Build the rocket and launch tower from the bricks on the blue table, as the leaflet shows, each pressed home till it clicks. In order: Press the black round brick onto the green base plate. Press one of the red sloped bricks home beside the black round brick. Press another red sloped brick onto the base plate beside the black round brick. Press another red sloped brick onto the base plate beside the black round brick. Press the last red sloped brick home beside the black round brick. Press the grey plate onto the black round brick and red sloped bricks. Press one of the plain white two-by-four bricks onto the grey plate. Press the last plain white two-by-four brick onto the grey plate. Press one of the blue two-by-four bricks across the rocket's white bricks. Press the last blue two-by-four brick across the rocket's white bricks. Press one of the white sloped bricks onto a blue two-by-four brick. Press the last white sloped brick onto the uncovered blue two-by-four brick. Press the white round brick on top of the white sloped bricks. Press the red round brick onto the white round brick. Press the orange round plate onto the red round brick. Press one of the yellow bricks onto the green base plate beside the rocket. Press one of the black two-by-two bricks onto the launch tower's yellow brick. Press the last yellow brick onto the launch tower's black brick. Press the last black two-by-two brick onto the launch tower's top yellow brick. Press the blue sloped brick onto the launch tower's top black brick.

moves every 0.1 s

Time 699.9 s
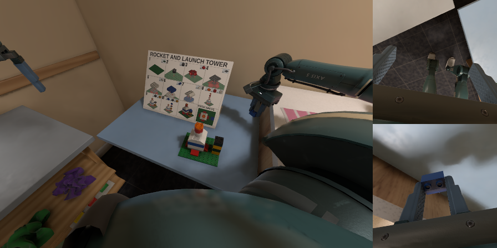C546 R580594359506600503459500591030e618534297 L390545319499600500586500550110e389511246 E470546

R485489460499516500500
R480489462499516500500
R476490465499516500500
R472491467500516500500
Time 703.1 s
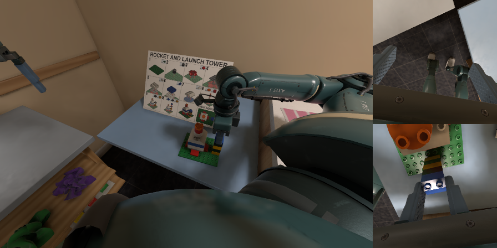C546 R532590322508600499531499595030e602543320 L390545319499600500586500550110e389511246 E470546

hold
hold
hold
R500500500499499500515
R500500500499499500512
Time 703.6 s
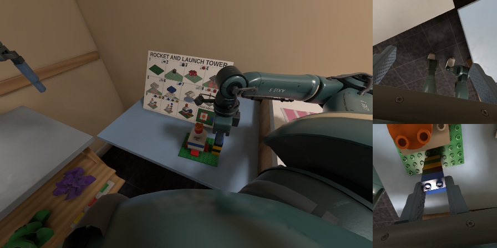C546 R532591322508600499530499595030e602543320 L390545319499600500586500550110e389511246 E470546

R500501500500500500500
hold
R500498500
R500489500
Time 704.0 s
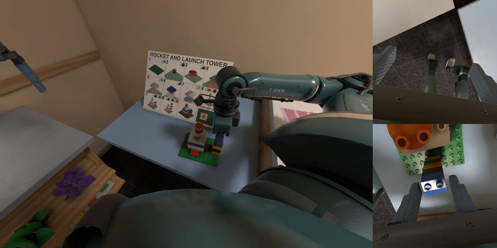C546 R532591322508600499530499595042e602543320 L390545319499600500587500550110e389511246 E470546

R500478500
R499465500
R499455500500500501517
R499452500500500502500
